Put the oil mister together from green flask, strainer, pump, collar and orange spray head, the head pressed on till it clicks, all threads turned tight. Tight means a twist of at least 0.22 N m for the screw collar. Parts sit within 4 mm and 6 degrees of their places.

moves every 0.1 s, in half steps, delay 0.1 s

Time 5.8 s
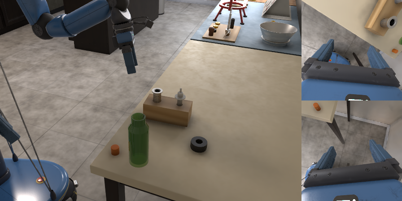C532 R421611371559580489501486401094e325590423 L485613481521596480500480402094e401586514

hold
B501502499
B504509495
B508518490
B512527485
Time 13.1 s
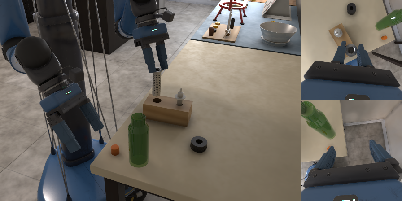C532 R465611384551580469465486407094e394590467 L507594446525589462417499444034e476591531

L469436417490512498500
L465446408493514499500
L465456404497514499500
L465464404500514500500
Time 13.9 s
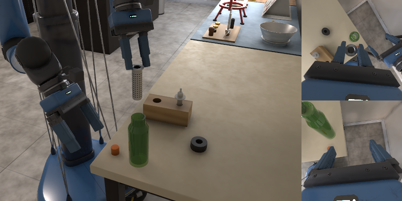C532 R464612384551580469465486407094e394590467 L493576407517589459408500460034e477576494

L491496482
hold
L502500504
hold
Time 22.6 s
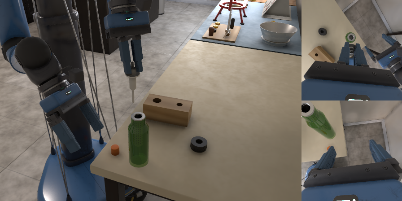C532 R464612384551580469465486407094e394590467 L491576403515592464408500462017e477571486

L515514462
L512524465
L508534476
L503544488
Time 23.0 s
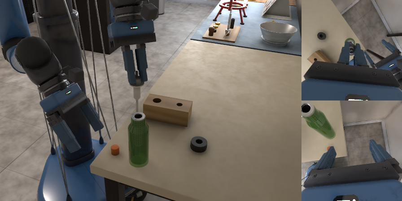C532 R465612384551580469465486407094e394590467 L494579395515592465408500462017e479568483

L501552497
L499554503
L499550503
L500544500
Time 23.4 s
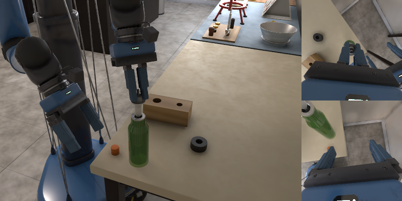C532 R464611384551580469465486407094e394590467 L495590394515592464408500462017e479571486

L500538500
L500524500
L500514500500502500516
L500506500
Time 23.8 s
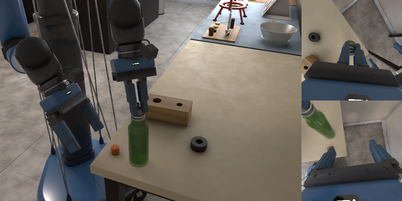C532 R464612384551580469465486407094e394590467 L495598394515592464408500462017e478573489

hold
hold
hold
hold
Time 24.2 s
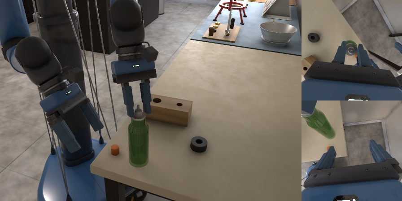C532 R464611384551580469465486407094e394590467 L495599394514592464407500463033e478573489

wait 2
R507504505499498494486 L500488500
R517510512497498484500 L500474500498498501500
R529518524495496471500 L501458502498494501500
R541524536494494461500 L504448505501488502535
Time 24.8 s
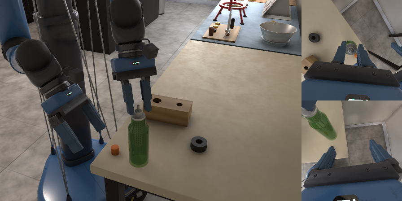C532 R466612384554578469466487407094e393591469 L495598393514592464407500463033e478572489

R548526539493494452500 L514450507501472506500
R549526543493494448500 L522460509500454509500
R548526541493494448500 L528476511501442511500
R541524536493494452500 L530486512501438511500
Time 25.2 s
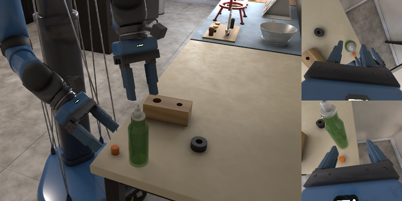C532 R476618393579553469467494406080e387592479 L497587395518593467418496444055e479569485

R528518526494496465500 L530500512502434508500
R517512516497498479500 L530508512502434508500
R508506507499500489500 L528518513503434507500
L527526514503434505500
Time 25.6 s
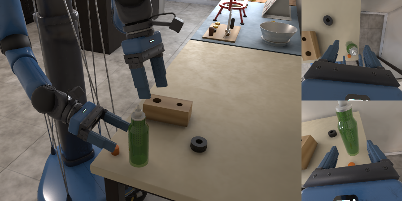C532 R483623399591529470468499405080e385592482 L504586398525594478454491411068e481566482

L525530515503434505500
L525532515503432505500
L525530515501432506500
L524532513501434506500
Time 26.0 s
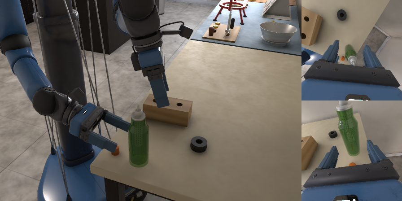C532 R483623399591527469468500405080e385592482 L510593401527596494504492400068e482563479

L524532513499434507500
L523530511497434508500
L521530512497434508500
L521530512496434506500
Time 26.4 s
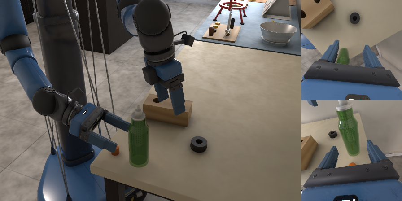C532 R483623399591527469468500405080e385592482 L515599403523597505547494412068e486559476

L523530511496432506500
L520530510496432506500
L522530509494434505500
L522532509493434503500
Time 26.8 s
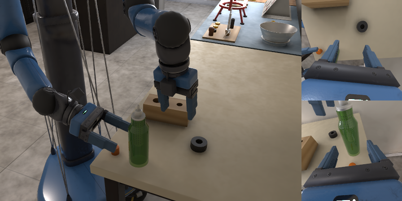C532 R483623399591527469468500405080e385592482 L520607406512598513588495452068e492556475

L522532509495434503500
L522530509495434503500
L523530507492434502500
L523530507491432500500
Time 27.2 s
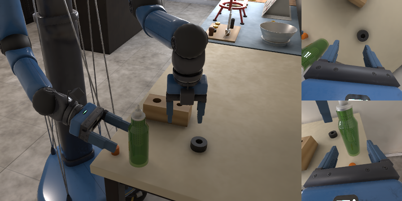C532 R483623399591527469468500405080e385592482 L525614408503599512600497501068e496556476

L523530507491434500500
L524532508493434499500
L523530507493434499500
L525530506494434496500
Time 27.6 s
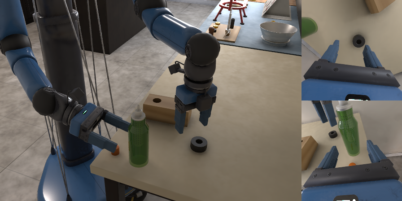C532 R483623399591527469468500405080e385592482 L530621409499600507587498550068e500558479

L525530506494436496500
L523528507494440496500
L518520505496456497500
L511510504496472497500
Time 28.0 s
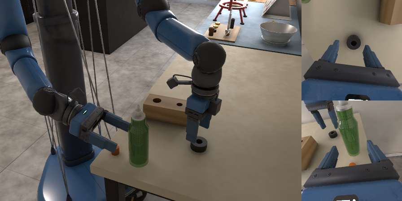C532 R483623399591528469468500405080e385592482 L535627411499600501553499585068e502560482

L505504502497486499500
hold
hold
hold
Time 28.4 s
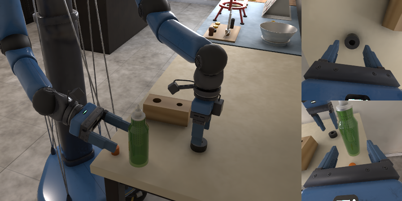C532 R483623399591527469468500405080e385592482 L537629411500600500541500591068e503560483

R508502498 L500506500
R520504495 L498514501
R535508490500498500500 L498526501
R545514487 L498536501
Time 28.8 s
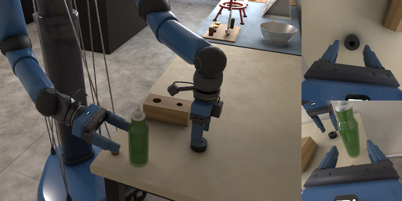C532 R486624398591527470468500405080e386592481 L537631411500600500541500591068e503560482

R546512485 L500534500501500497500
R540508487500500500460 L500528500
R529502491500500500460 L498520501
R518500496500500500460 L499512503500500500460
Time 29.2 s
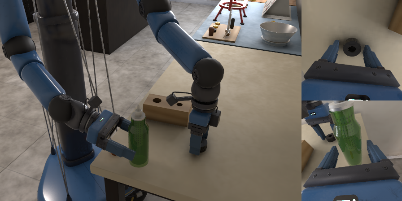C532 R496626395591527470469500405080e392592474 L537639411501600501541499591068e503558481

R508500498 L500504500498500501460
R502498499500500500460 L500500500498500501460
R500498500500500500460
R499498498498500501490 L500498500500500500460
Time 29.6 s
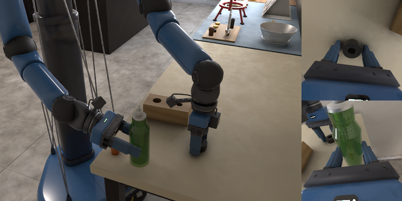C532 R497626395591527470469500405053e393591472 L537640411500600500541500591061e503557480

R500498500498500501490 L500498500500500500460
R498498501500500500490 L500498500500500500490
L500500500500500500490
L500500500500500500490
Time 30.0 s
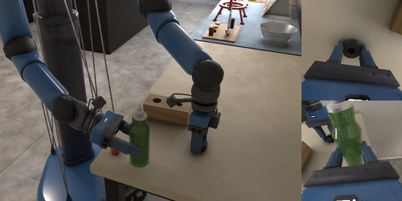C532 R497626395591528470469500405053e393591472 L537640411500600500541500591045e503557480

R500498500
hold
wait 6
L499496503
L499492503
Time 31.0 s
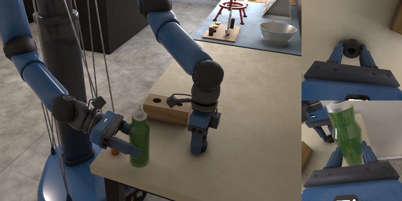C532 R497626395591528470469500405053e393591472 L537640411500600500541500591045e504557480

L498486501
L497478499500496500500
L492460488500478500500
L483440475502460499500
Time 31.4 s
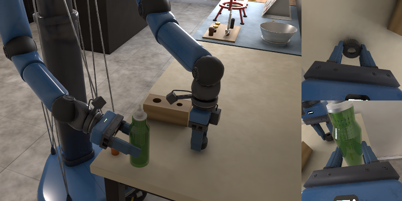C532 R497626395591528470469500405053e393591472 L536636411500600500538500592045e503559482

L475422461502444499500
L469412455500432500500
L468406451500426500500
L469408453500426500500
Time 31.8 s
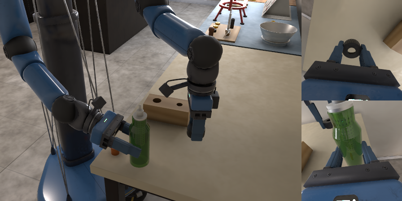C532 R497626395591528470469500405053e393591472 L531618402501600500494500600045e501555477

L467410454500426500500
L466414456500426500500
L456424463500426500500
L443438474500426500500
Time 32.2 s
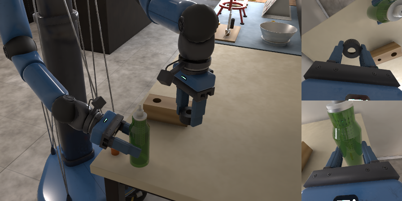C532 R497626395591528470469500405053e393591472 L523599392501600501441500581045e498543468

L426458484498426501500
L416472496498426501500
L410486506501430502500
L409496510501436502500
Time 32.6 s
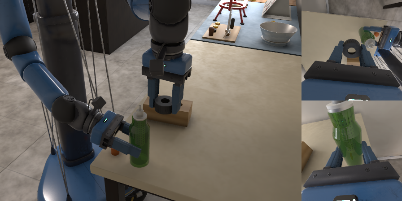C532 R497626395591528470469500405053e393591472 L507591389500600500407500537045e491543466

L431500509500452500500
L456500506500468500500
L479500503
L495500503501496502500
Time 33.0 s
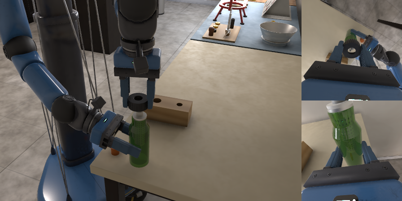C532 R497626395591528470469500405053e393591472 L493591390500600500400500506045e483548468

hold
hold
L501506506
L502512513501500497500
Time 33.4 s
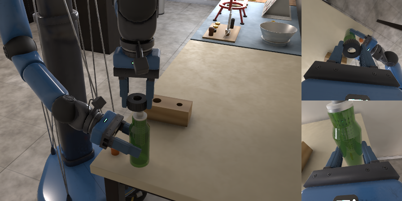C532 R497626395591528470469500405053e393591472 L493591391499600500400499506045e483548468

L502522519
L502528523
L501530521
L502530513
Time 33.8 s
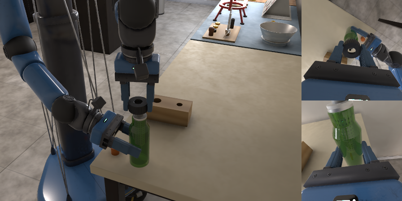C532 R497626395591528470469500405053e393591472 L494596395500600501400500506045e483553471

L501528506
L499524503
L498520501
L499518503500508500500
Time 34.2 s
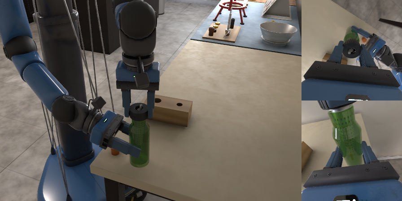C532 R497626395591527470469500405053e393591472 L494601396501600500400501505045e483556473

L499516503501550502500
L500504500500594500500
L500504500500614500500
L499504498498620501500
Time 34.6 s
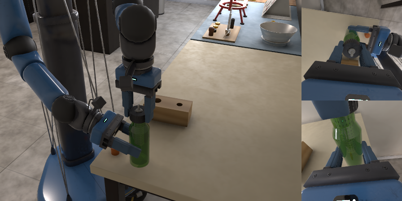C532 R497626395591528470469500405053e393591472 L494603396501600501414500550045e483557474

L499504498498620501500
L499504498498618501500
L499504498498620501500
L499502498498620501500
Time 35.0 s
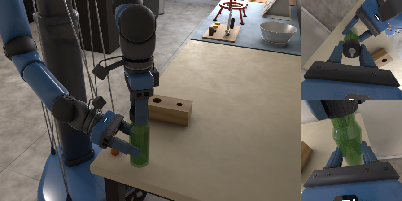C532 R497626395591528470469500405053e394591472 L494603396501600500485500599045e483557474

L499502498499620503500
L499502498501620502500
L499502498501620502500
L499502498499620503500
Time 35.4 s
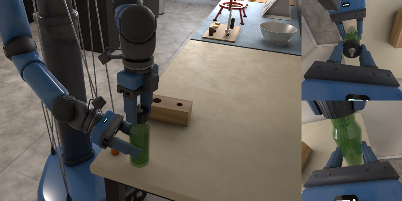C532 R497626395591528470469501405053e394591472 L494603396501600500568500573045e483557474

L497502499499620503500
L497502499501620502500
L497502499501620502500
L497502499501620502500
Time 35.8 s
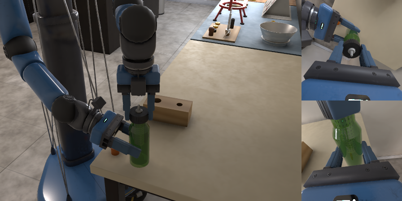C532 R497626395591528470469501405053e393591472 L494603396500600500600500492045e483557474

L497502499501618502500
L497502499501620502500
L497502499501620502500
L497502499501620502500
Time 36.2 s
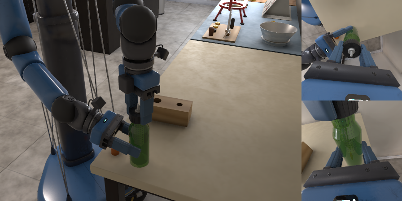C532 R497626395591528470469501405053e393591472 L494603396500600500556500417045e483557474

L497502499501620502500
L498502501501620502500
L498502501500620500500
L498502501500620500500
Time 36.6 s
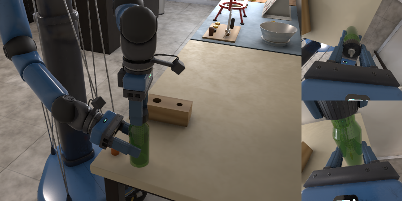C532 R497626395591528470469501405053e393591472 L494603396500600501481500402045e483557474

L498502501500618500500
L498502501500610500500
L497502499500570500500
L499500498500526500500
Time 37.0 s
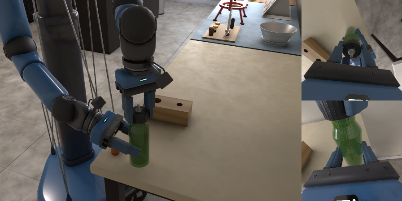C532 R497626395591528470469500405053e393591472 L494604396500600500413500451045e483557474

L500500500500506500500
hold
L498500501500500500513
hold
L498498501
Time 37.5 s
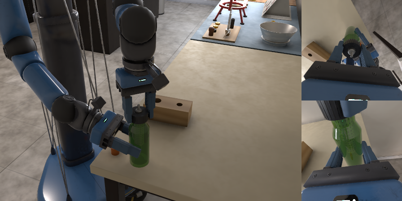C532 R497626395591528470469500405053e393591472 L494604396500600501408500461045e483557474

hold
L500498500500492500500
L500498500500450500500
L500498500500406500500
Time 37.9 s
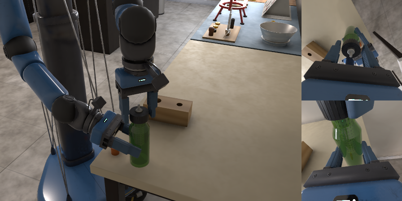C532 R497626395591528470469500405053e393591472 L494604396500600501409501459058e483557474

L500498500500388500500
L500498500500384500500
L500500500500384500500
L499500503500384500500
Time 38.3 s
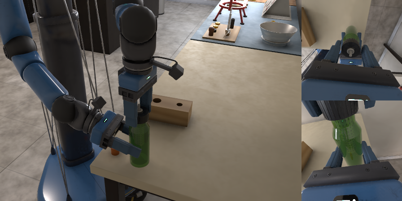C532 R497626395591528470469500405053e393591472 L494603396500600501464501407058e483557474

L499500503500384500500
L500498500500384500500
L500498500500384500500
L500498500502384499500
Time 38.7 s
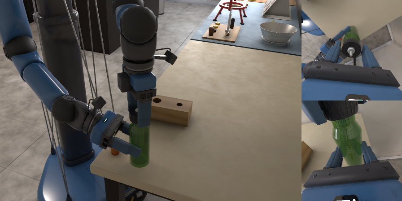C532 R497626395591528470469500405053e393591472 L494603396499600500550501413058e483557474

L498500501502384499500
L498498501500384500500
L499500503500384500500
L501500502500384500500
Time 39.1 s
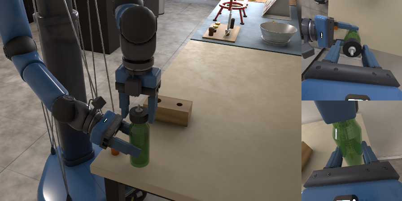C532 R497626395591528470469500405053e393591472 L494603396499600500599501483058e483557474

L500498500500382500500
L500498500500384500500
L500498500499384498500
L500500500499384498500
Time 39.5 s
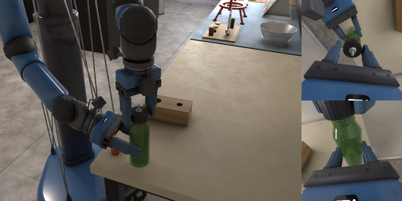C532 R497626395591528470469500405053e393591472 L494603396499600500582500557058e483557474

L498500501500384500500
L501498502500384500482
L501498502500384500500
L500498500500392500500
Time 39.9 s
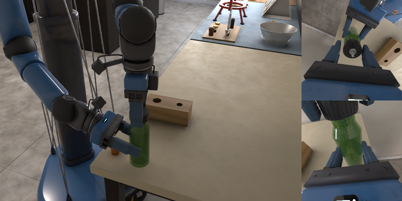C532 R497626395591528470469500405053e393591472 L494603396500600500497500600058e483557474

L500500500500434500500
hold
L500500500497496499500
L500500500497508499494
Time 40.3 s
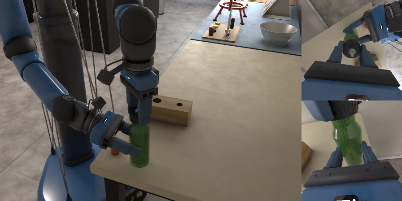C532 R497626395591528470469500405053e394591472 L494603396500600501449499586046e483557474

L500500500500550500500
L500500500500594500500
L499500498498614501500
L499500498498618501500
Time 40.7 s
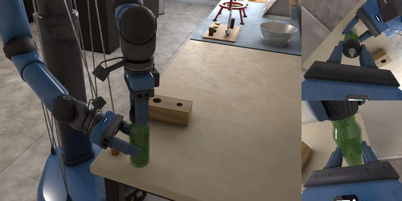C532 R497626395591528470469500405053e393591472 L494603396500600501482499598046e483557474

L499500498498618501500
L497500499498620501500
L497500499498620501500
L497500499499618503500
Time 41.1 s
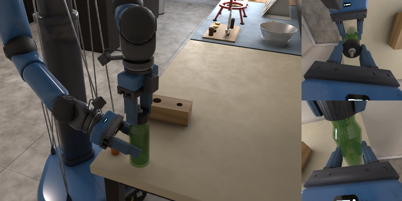C532 R497626395591528470469500405053e393591472 L494604396500600501557499582046e483557474

L499500498499618503500
L497500499499618503500
L497500499499618503500
L497500499499618503500
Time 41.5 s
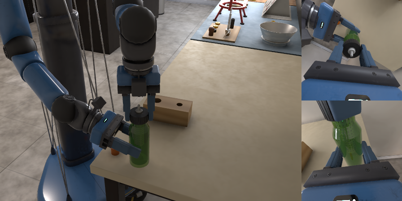C532 R497626395591528470469500405053e393591472 L494604396501600500600499507046e483557474

L497500499501618502500
L497500499501618502500
L497500499501620502500
L498502501501620502500
